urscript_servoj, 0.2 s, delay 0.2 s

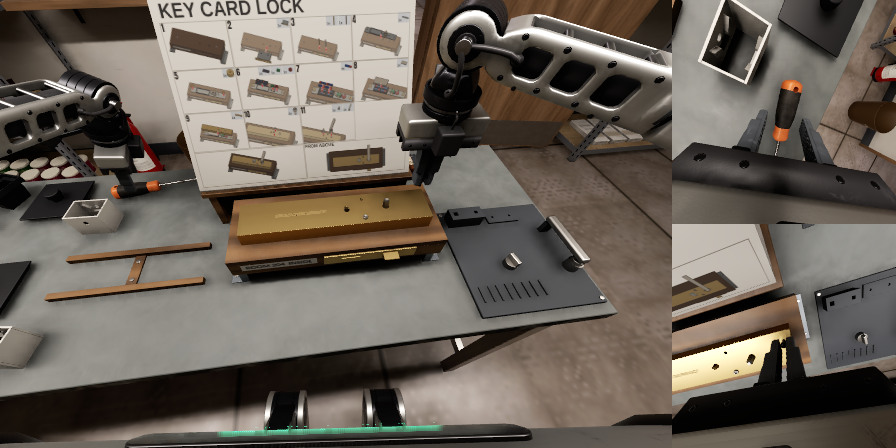R joints 83 39 -79 100 -95 97 -123, 450 -159 156, 0 0 -100, 5 -100 0, 8. L joints 81 43 -97 51 -106 74 121, 574 460 52, 8 31 -95, 94 29 17, 46. Torso joints 391. Base. Head -1 53. Camera 114 -2 468, 60 -1 -80, -2 -100 0
servoj([1.4417, 0.6877, -1.3775, 1.7528, -1.6516, 1.7009, -2.1395]) # right
rq_move(237) # right
servoj([1.4196, 0.7521, -1.7016, 0.8819, -1.8480, 1.2959, 2.1092]) # left
rq_move(149) # left
set_torso([0.391])
set_base([0.000, 0.000, 0.0000])
set_head([-0.0224, 0.9221])

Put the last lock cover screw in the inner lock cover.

servoj([1.4780, 0.4336, -1.4283, 1.6862, -1.6435, 1.6842, -2.6005]) # right
rq_move(254) # right
set_base([0.000, 0.000, 0.0003])
